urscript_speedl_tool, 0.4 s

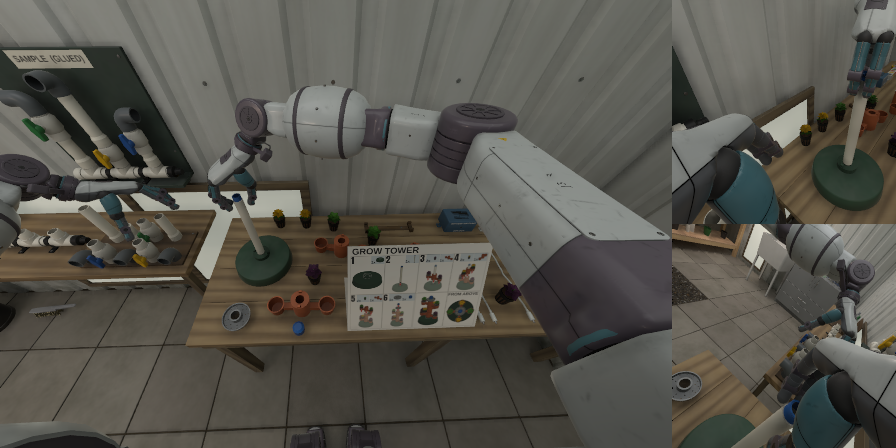R -284 453 482, 0 100 1, -96 0 -27, 41, tips 21 27 153, 30 88 154, 5 88 154. L -560 503 459, 38 90 -20, -47 0 -88, 119, tips 22 14 152, 30 -130 154, 6 -130 154. Base. Camera 785, 0 75 66, 100 0 0

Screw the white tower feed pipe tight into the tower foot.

speedl(in_tool([-0.003, -0.003, 0.000, 0.01, -0.01, -1.75]), a=5) # right
rq_move(168) # right
set_thumb([0.000, 0.000, 0.000]) # right
set_index([0.000, 0.000, 0.000]) # right
set_middle([0.000, 0.000, 0.000]) # right
speedl(in_tool([0.000, 0.000, 0.000, 0.00, 0.00, 0.00]), a=5) # left
rq_move(0) # left
set_thumb([0.000, 0.000, 0.000]) # left
set_index([0.000, 0.000, 0.000]) # left
set_middle([0.000, 0.000, 0.000]) # left
set_base([0.000, 0.000, 0.000])
